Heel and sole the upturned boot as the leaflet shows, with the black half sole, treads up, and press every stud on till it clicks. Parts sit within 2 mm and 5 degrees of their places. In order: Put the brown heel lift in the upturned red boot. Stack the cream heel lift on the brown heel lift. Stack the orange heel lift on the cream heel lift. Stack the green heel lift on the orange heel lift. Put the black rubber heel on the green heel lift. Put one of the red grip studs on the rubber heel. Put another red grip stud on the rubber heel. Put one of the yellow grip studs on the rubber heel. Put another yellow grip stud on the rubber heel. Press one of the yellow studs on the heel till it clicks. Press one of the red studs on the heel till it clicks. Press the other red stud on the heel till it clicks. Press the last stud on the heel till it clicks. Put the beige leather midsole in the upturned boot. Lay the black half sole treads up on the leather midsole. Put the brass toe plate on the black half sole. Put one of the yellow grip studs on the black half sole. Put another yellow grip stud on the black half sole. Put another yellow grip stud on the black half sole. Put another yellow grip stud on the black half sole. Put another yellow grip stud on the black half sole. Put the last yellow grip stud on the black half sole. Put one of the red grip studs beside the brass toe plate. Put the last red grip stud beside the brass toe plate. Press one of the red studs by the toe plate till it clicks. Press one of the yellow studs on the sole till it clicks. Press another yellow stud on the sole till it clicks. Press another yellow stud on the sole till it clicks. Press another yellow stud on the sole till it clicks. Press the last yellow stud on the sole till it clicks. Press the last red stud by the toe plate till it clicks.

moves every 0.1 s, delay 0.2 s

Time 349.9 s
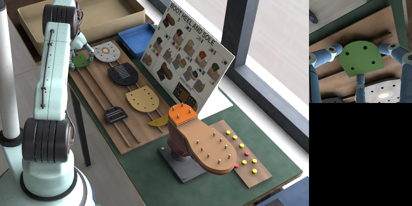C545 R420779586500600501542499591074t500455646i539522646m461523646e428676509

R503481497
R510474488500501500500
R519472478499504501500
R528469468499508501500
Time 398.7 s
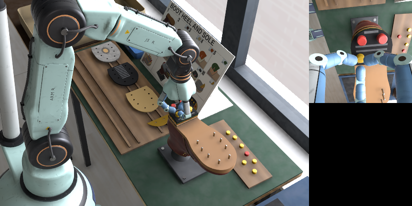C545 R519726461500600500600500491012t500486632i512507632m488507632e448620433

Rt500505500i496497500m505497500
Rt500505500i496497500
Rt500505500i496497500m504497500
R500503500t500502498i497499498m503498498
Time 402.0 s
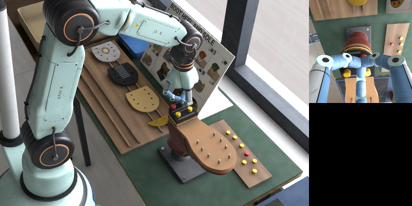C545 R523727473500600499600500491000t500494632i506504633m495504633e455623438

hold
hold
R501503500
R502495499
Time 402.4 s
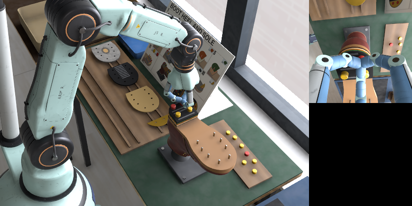C545 R523728473500600500600500491000t500494631i506503631m494504631e456623438

R508492492
R512492483
R513500482
R511509487
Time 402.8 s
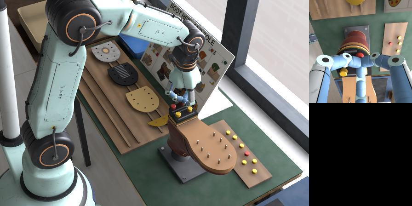C545 R525726472500600500600500491000t500494632i506504633m495504633e455623437

R506514494
R501513498
R500512499
hold
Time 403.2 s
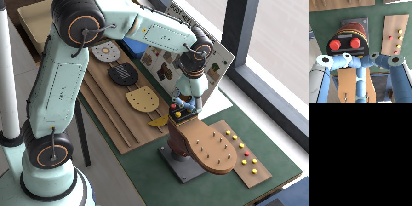C545 R529728467500600500600500491000t500494632i506503632m495504632e458624437

hold
R500508499
R500505499
R500500499
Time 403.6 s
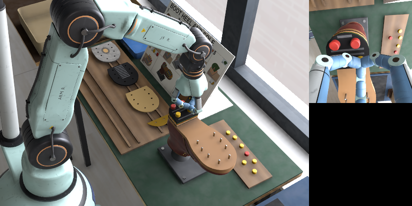C545 R529728467501600500600499491000t500494631i506503632m495504631e458624437

R500494499t500506497i490495494m509494494
R500489500t500492507i503502505m496501505
R499486501t500463516i528516514m470516515
R498488502500499500500t500437515i549528515m446531515
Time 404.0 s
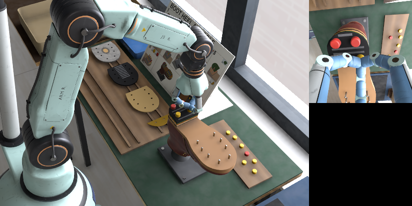C545 R529727466500600500600500491000t500494632i506504633m495504633e457624437

R497490504t500442508i554531509m450529509
R495491507500499500500t500463499m463521500
R493492510500498500500t500485497m483510497
R490493514500496500500
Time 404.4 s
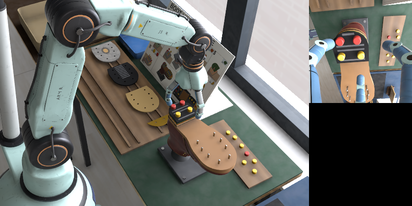C545 R528721468500600500600500492110t500434649i554531649m447531649e455623436

R488494517500495500500
R486495520500493500500t500499500
R485497522500491501500
R484499524500490501500
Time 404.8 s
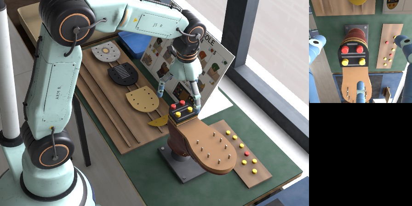C545 R523718474500600499600500498133t500425646i565537647m436537647e453622436

R484501524501489500500t500501500
R484503524501489500500
R484503523500489500500
R484505524500489500500
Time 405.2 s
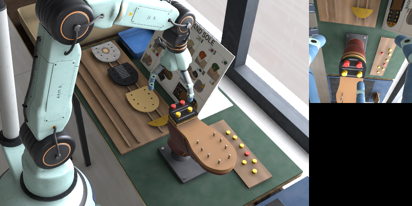C545 R516718485500600500599500514134t500425647i565537647m435537647e451622437

R484506524501489501500
R485507523501489501500
R485508523500489500500
R485510523500490500500
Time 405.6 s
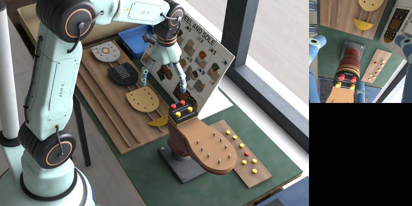C545 R510720495500600500595500530133t500425647i565537647m435538647e451622440

R486512522501489500500
R486513522501489500500
R487514521500489500500
R487515521500489501500
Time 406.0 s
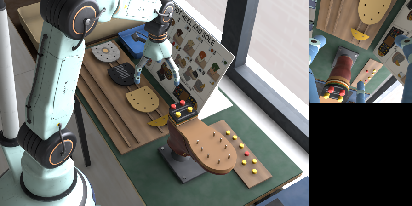C545 R504724503500600499590500544133t500425647i565537647m435538647e453624444

R488516520501489501500
R489518519501490500500
R489519518500490500500
R490520517500489500500
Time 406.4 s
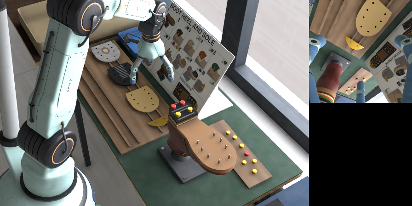C545 R498732514500600500580500559133t500425647i565537647m435538647e455626450

R491522516501489500500
R492523515501489500500
R493524514500489500500
R494525513500489500500
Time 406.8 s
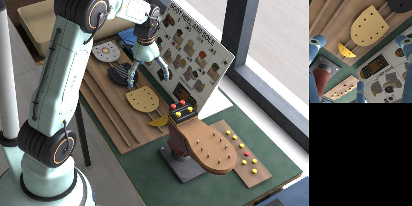C545 R494741521500600500570500572133t500425647i565537647m436538647e457629457

R495526511501489500500
R496526509501491500500
R497525507500492500500
R499522505500494500500
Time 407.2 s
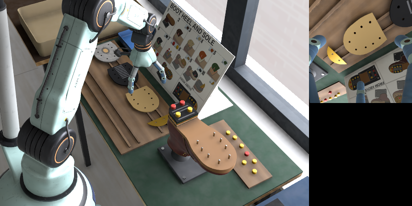C545 R491752526500600500557500582133t500425647i565537647m436538647e460634465

R500520504501496500500
R500517502501497500500
R500514501
R500511500
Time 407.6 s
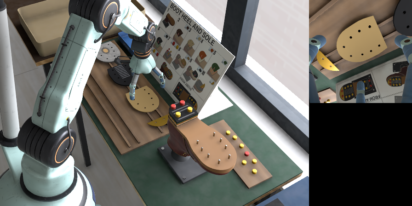C545 R491761528500600500550500586133t500425647i565537647m435538647e462639471

R500507500
R500504500
hold
hold
